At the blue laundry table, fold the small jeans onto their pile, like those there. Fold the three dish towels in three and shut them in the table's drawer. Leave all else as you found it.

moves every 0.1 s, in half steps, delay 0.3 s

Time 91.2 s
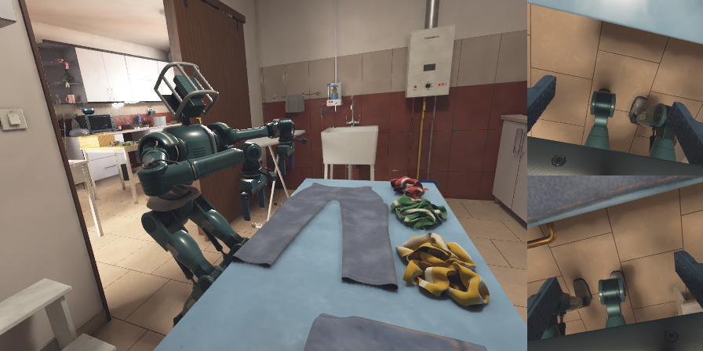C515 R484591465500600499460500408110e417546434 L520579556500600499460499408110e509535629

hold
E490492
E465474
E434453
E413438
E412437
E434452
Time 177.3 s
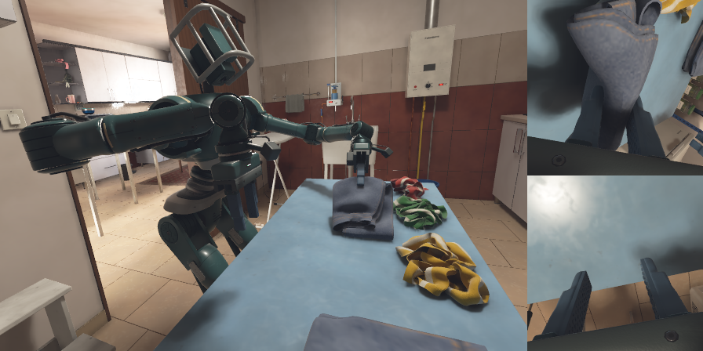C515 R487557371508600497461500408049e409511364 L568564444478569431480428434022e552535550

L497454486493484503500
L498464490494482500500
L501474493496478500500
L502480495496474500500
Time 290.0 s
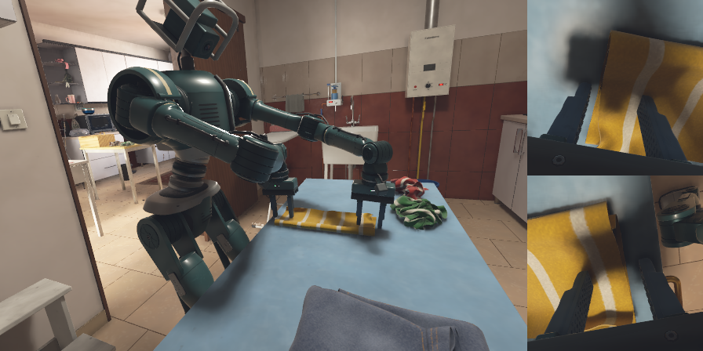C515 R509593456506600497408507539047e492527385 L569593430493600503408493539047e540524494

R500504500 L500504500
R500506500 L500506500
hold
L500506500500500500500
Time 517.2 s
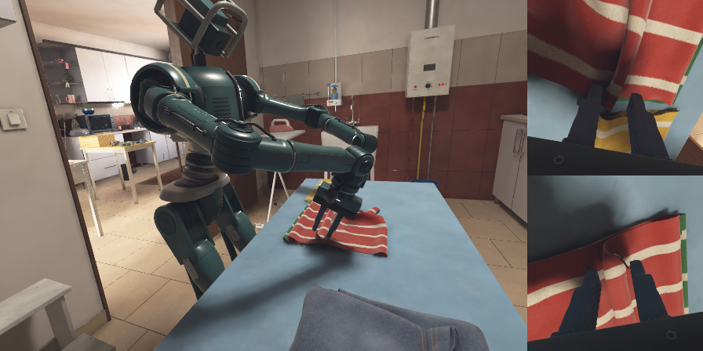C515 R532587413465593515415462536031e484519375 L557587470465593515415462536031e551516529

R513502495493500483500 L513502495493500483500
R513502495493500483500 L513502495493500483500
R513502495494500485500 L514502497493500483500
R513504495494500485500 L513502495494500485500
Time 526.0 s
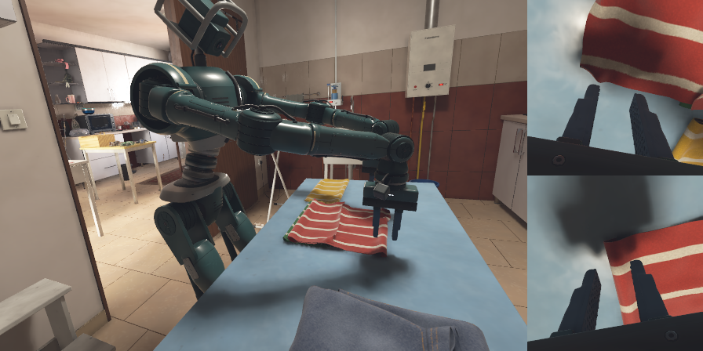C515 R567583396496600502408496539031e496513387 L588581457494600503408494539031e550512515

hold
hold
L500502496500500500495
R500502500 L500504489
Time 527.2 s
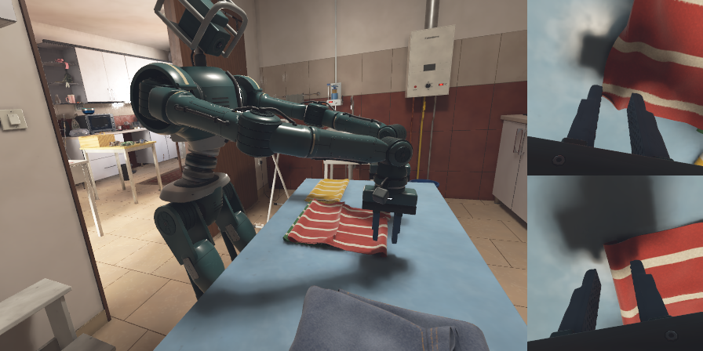C515 R567586395497600501408497539031e496515387 L590586449497600502408496539026e546513504

R499520498 L506526498
R499518498 L504522500
R500514500 L505514507
R500512500 L506506515
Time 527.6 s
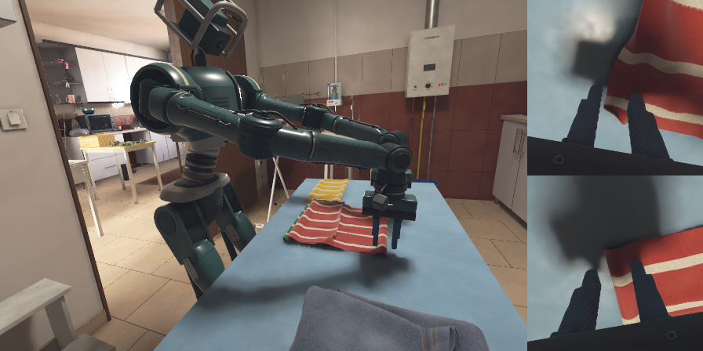C515 R567590395497600501408496539031e496516389 L591591448497600502408497540026e544516499

R500508500 L508502518
R500506500 L509502522
L508502518
R500502500 L506502515
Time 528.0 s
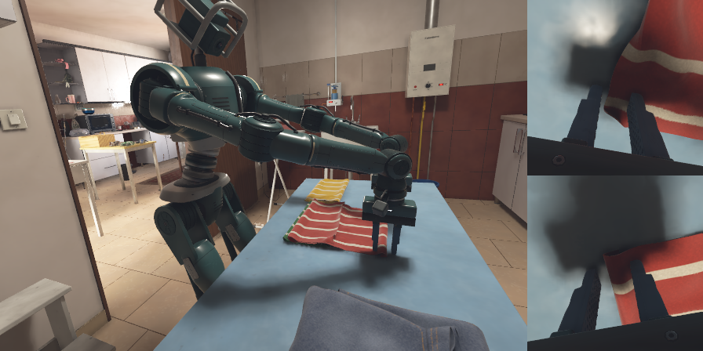C515 R567592395497600501408497539031e496518390 L592593450497600502408497540026e544517501

hold
L502500504
hold
hold
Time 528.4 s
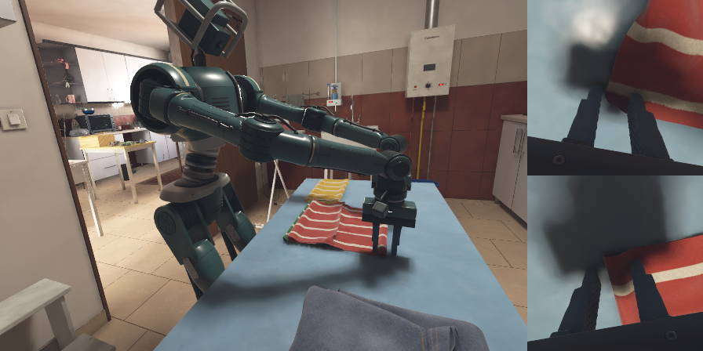C515 R567593395497600501408497539031e496518391 L594594453497600502408497540026e545517503

hold
R500504500 L499502498
R500506500 L499504498
R500506500 L500506500
R498506501 L500508500
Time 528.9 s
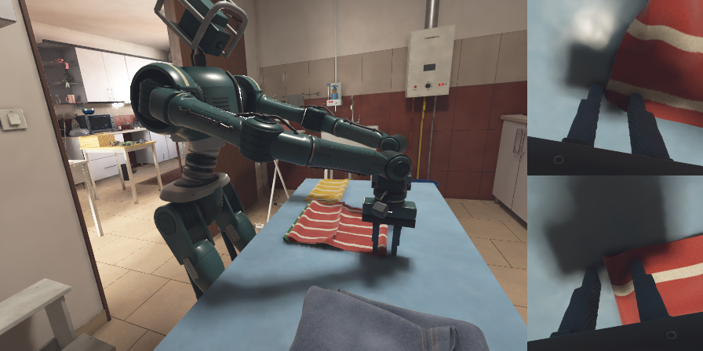C515 R567593395497600501408497539031e496518391 L594594453497600502408497540026e545517503

R498508501 L500508500
L500506500
R500506500 L500506500
hold
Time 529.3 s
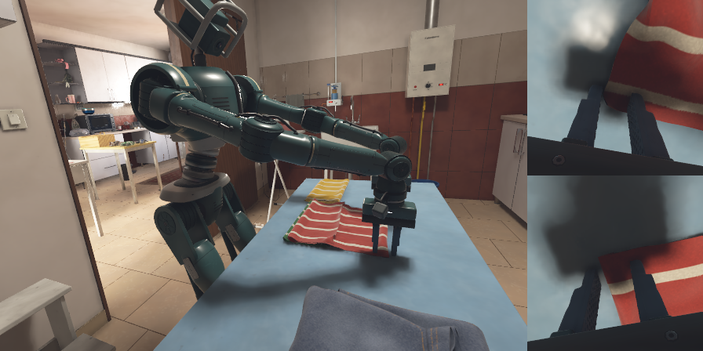C515 R567593395497600501408497539030e496518391 L594595453497600502408497540026e544518503

L500508500
hold
hold
R498506501500500500470 L498506501500500500490
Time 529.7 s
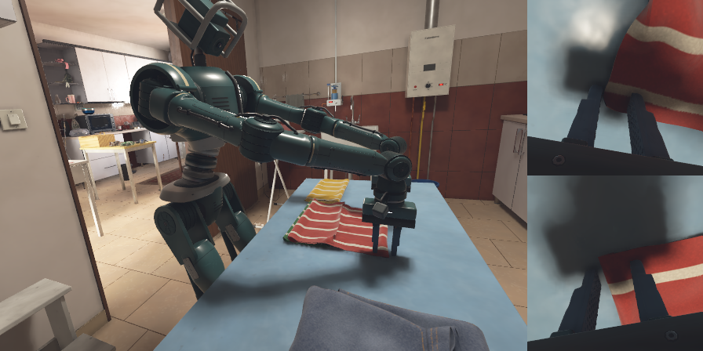C515 R567593395497600501408497539030e497518391 L594595453497600502408497540026e544518502

R494506502 L496508502500500500490
R491506504 L493508503500500500490
R491508504 L491508504500500500491
R490508502 L492508506501500502492
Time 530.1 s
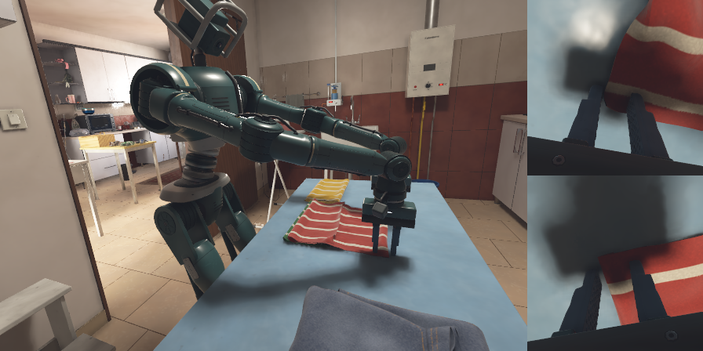C515 R566593396497600501408497539020e496518390 L593595454497600501408497540018e544518503

R489510500 L493508505501500502495
R491508499 L495508504
hold
hold
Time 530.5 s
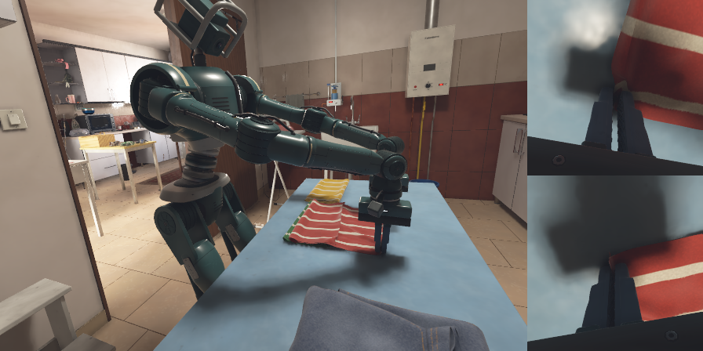C515 R565593397498600501408497539003e494518388 L592595454497600501408497540002e546518506

L497506503
hold
hold
R497506497
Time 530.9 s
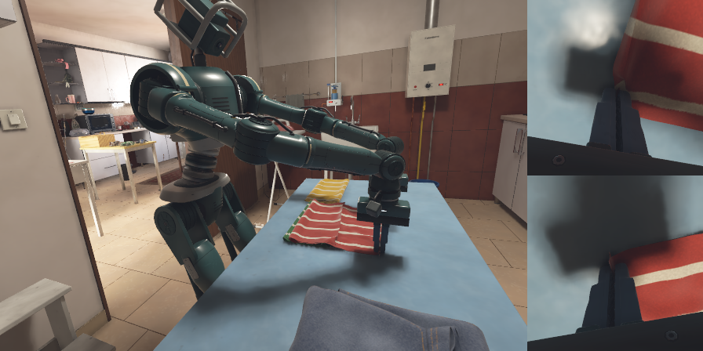C515 R564593397498600501408497539003e494518387 L591595454497600501408497540002e546518507

L501508502
hold
hold
hold
R497500499500502500500 L499500503499500498500
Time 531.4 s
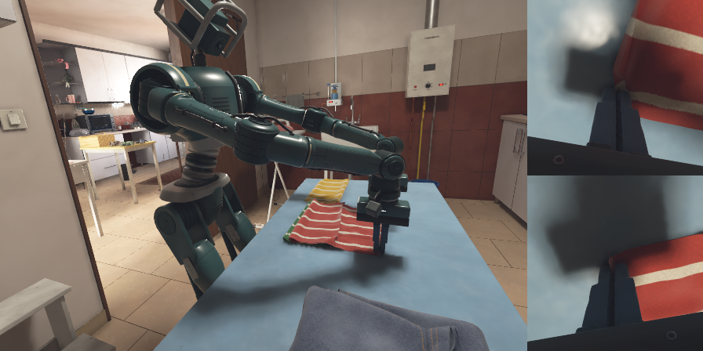C515 R564593397497600501408497539003e494518387 L591595454497600501408497540002e546518507

R496492500499502498500 L497492503
R496480500498500494500 L495478504500500496500
R494468500497500493500 L495464504499500492500
R491462504497500493500 L492460506497498493500
R489462505495500493500 L488460507497498493500
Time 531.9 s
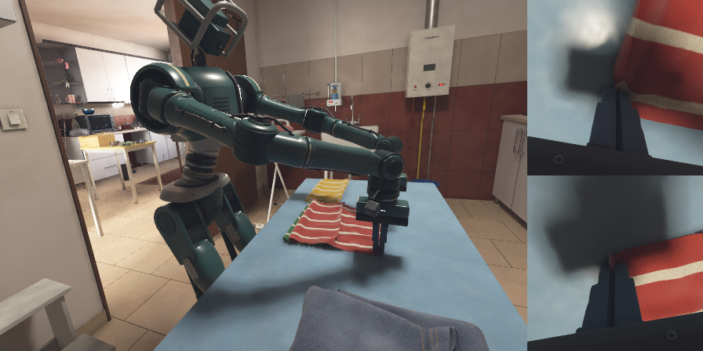C515 R564592397499600501408498539003e492517384 L591593455498600501408498540002e547518511

R487462505495502493500 L486460508496500491500
R483466507497502493500 L482460508496500491500
R479466507497500493500 L478462509497500493500
R475464508497500493500 L474462511497500493500
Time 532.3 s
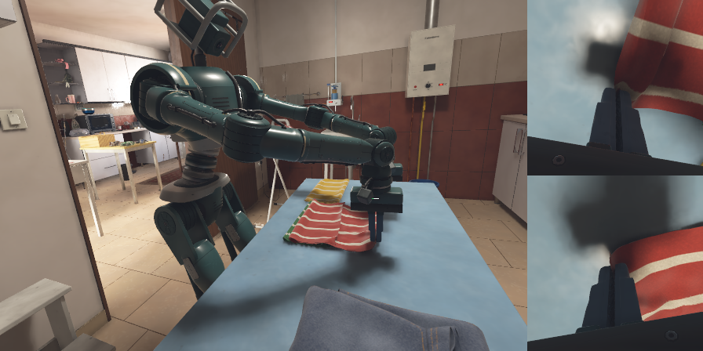C515 R562584398504600497408505539003e488514377 L589584456505600498408505539002e550514521

R472466511497500493500 L470462512497500493500
R469468513497500493500 L467464514497500493500
R467472514497500493500 L463470515497500493500e503482538
R467478514497500493500 L463476515497500493500
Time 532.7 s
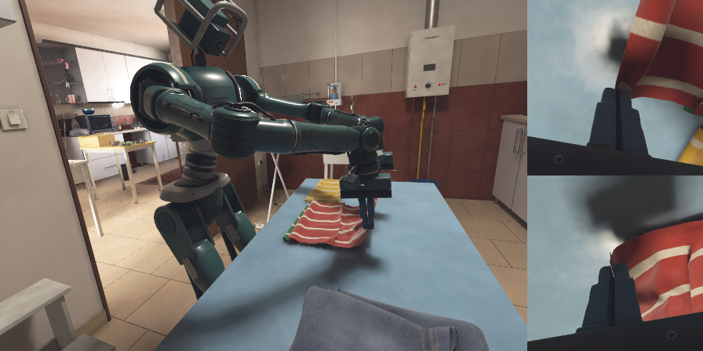C515 R557576400511599495409512540003e483510370 L584575458512599495409513539002e552511530

R467486514497500493500 L462482518497500493500
R467492514496500491500 L462492518497500493500
R463498515496500491500 L461500516497500493500
R462502513496500491500 L459502517496500491500
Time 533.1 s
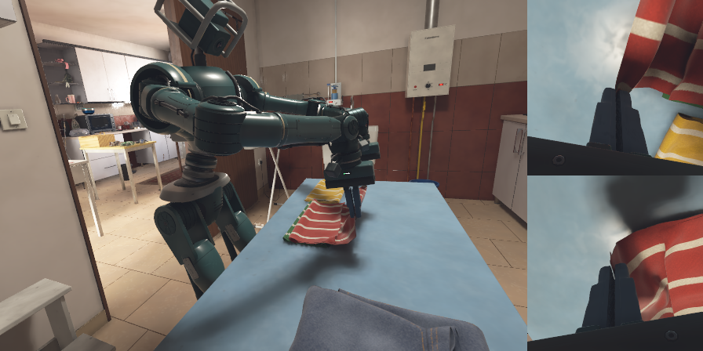C515 R550570403517598493410518539003e478508365 L576569461518598493410519538002e552508539

R460504514496500491500 L457504518496500491500
R459504517496500491500 L457508518496500491500
R459506517495500489500 L457510518496500491500
R461508516495500489500 L458510519496500491500
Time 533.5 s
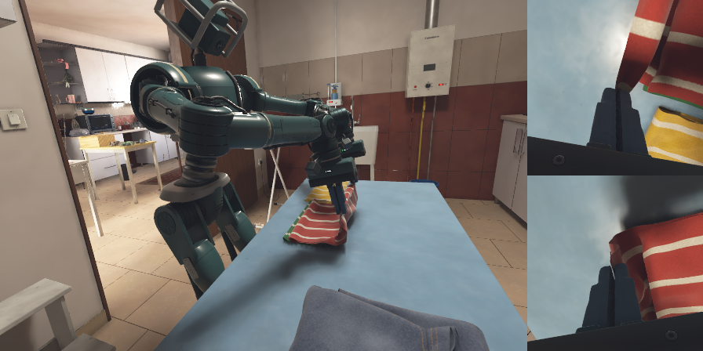C515 R542570406524597490411526538003e472509362 L567568465525596490411527537002e551510545

R463508515496500491500 L459510517496500491500
R465508514497500493500 L461512516498500490500
R464514513497500493500 L463516515499500492500
R467518514495500493500 L465520514498500494500
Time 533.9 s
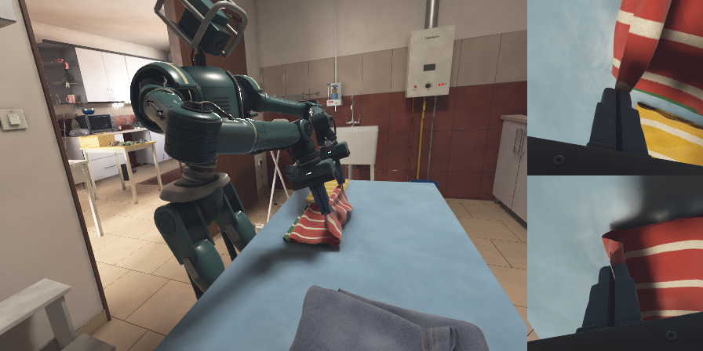C515 R533571410532594487414535537003e468511359 L558570469532594486413534536002e549512550

R469522513496500495500 L466524516498502494500
R469526513498500494500 L467528516498502494500
R469530513498500494500 L469532513498500494500e493516505
R470534510498500494500 L469536513498500494500
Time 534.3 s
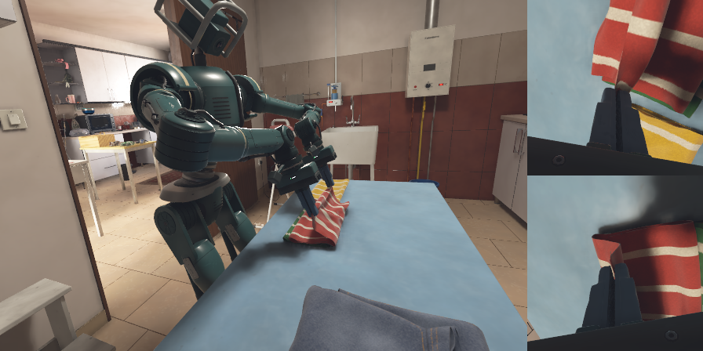C515 R526574413537592484416540536003e465514359 L550573472537592484416540535002e547516553

R474532511498500494500 L472536511498500494500
R480528508 L478532509498500494500
R485522506498500496500 L483524507
R489518505 L489518505501500497500
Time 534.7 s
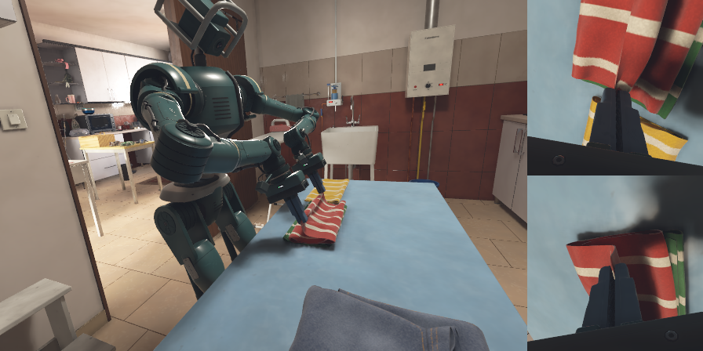C515 R519581416541590482418544535003e463519360 L543581475541590482418544535002e545520554

L493510503
hold
hold
hold
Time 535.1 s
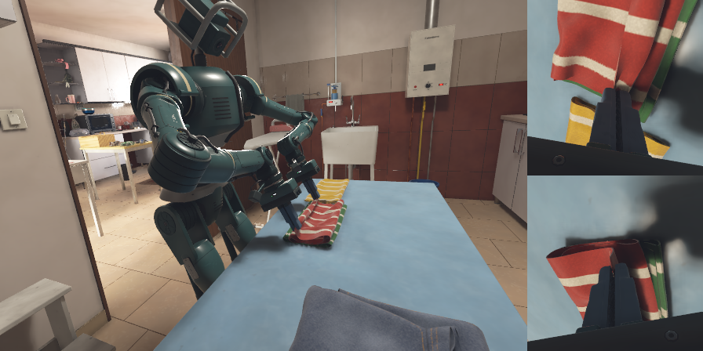C515 R516585417543589482419546535003e462522360 L540585477543588482419547535002e544523554

hold
R497500499499500498500
L498500501499500498500
R494500502499500498500 L496500502497500497500
R493498503498500496500 L494498502
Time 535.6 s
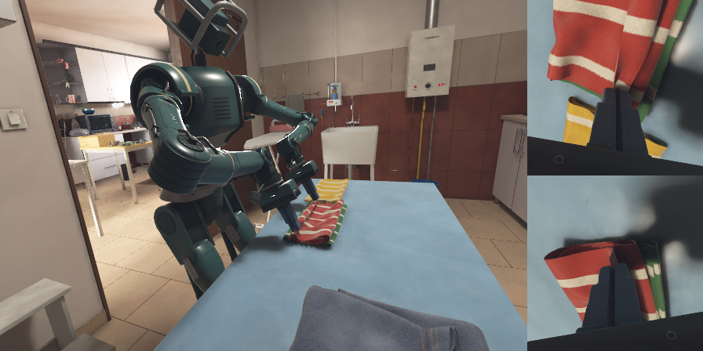C515 R516585417543588482419547535003e462522360 L540585477543588482419547535002e544523554

R493498503 L493498505499500498500
R494498502497500497500 L493498503498500496500
R496500502
R496500502499500498500 L496500502499502498500
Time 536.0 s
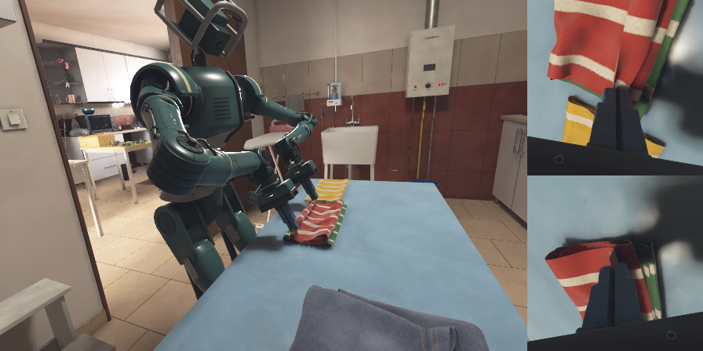C515 R515585418545587481420549535003e461523360 L539585477545587481419549534002e544523555

hold
hold
R500500500
hold
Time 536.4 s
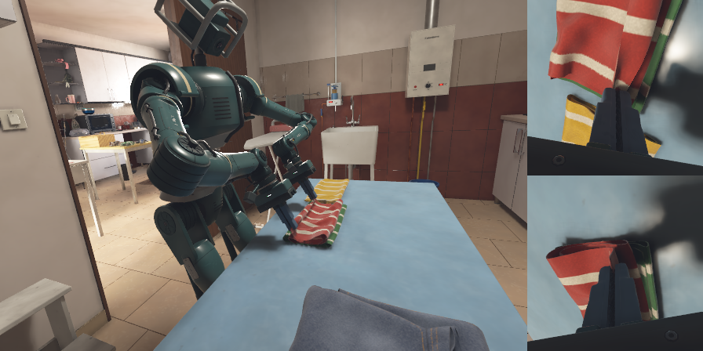C515 R514585418546587480420550534003e461523361 L538585477546586480421550534002e543524555

R500500500500500500528 L500500500500498500529
R498498501501500502500 L498498501501498502500
R496498502502500504500 L496498502504500505500
R495498504503500507500 L494498502506500508500
R493498505505500511500 L493500503505500511500
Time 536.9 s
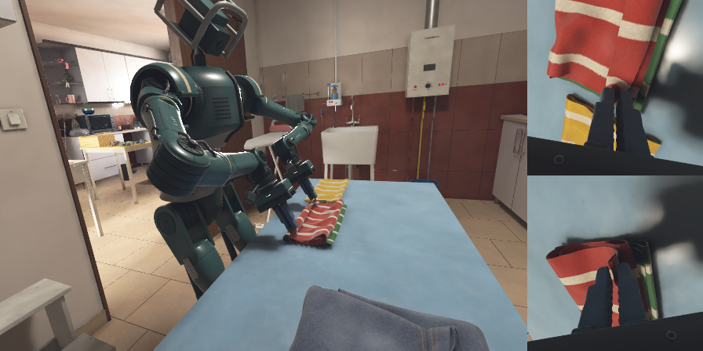C515 R514585418545587480420549534017e461523361 L537585478546587480420550534014e543524555

R491500504505500513500 L491500504505500513500
R487502505506500515500 L489502505506500515500
R485502506507500517500e507488497 L487502505507500517500
R487502505507500517500 L487502505507498517500
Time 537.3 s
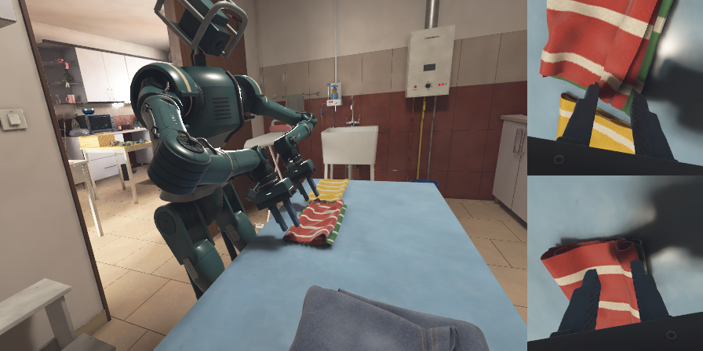C515 R512585419539591483417542536031e462522360 L536585478539591484417542536031e544523555

R487504505507500517500 L487502505507498517500
R485504506507500517500 L487504505507500517500
R485504506507500517500 L487506505507500517500
R485506506507500517500 L487506505507500517500
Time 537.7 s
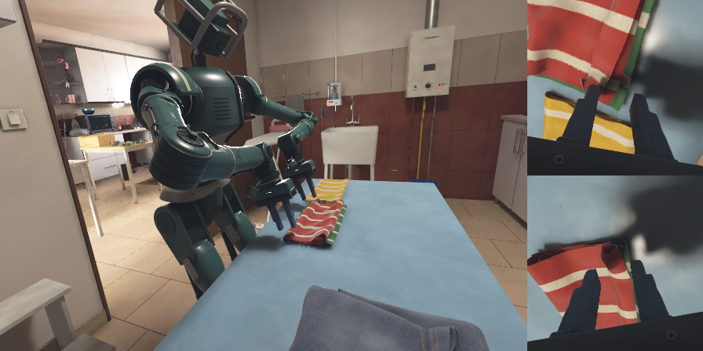C515 R509585420527595488412530538031e463520360 L533585480527596489412529537031e545522554

R482504508507500517500 L483502507507500517500
R476500510506500515500 L480500508506500515500e504492498
R470498512505500513500 L474498511505500513500
R467496514505500511500 L472496511505500511500
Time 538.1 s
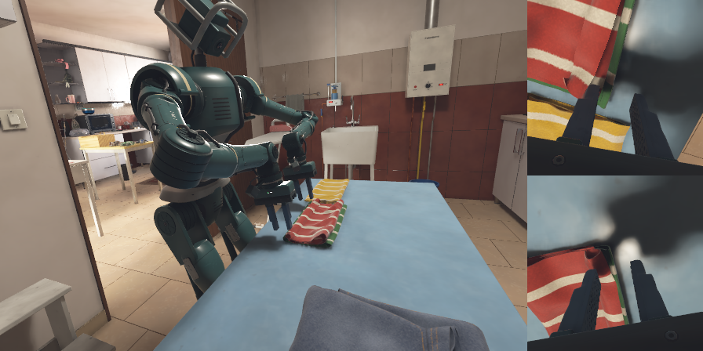C515 R506586422515599493409516539031e463520360 L530586481515599494409516539031e545521554

R477492507503500507500 L482492509503500507500
R491490499 L494490507
R497488493 L503486507
R497484488499500498500 L506484508499500498500
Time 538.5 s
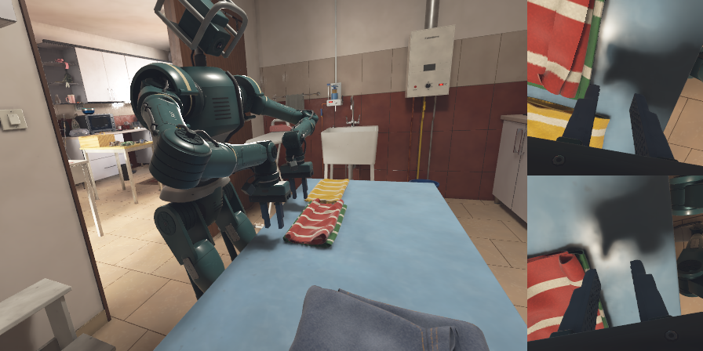C515 R500585424507600497408508539031e462520360 L525585483507600497408507539031e545520554

R496480484 L505482513
R493478479499500498500 L507480517
R492476475 L510476520499500498500
R491474473499500498500 L512474523
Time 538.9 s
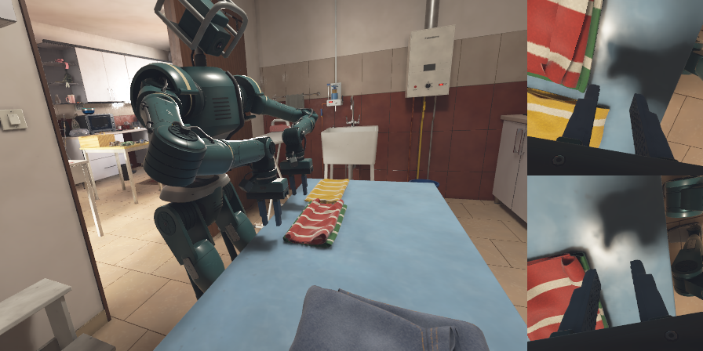C515 R499582422508600497408508539031e460517358 L526582485508600497408508539031e545518557

R490472471 L513470527
R489470468 L513468527
R489470468499500498500 L513470525499500498500
R490472470 L513472525
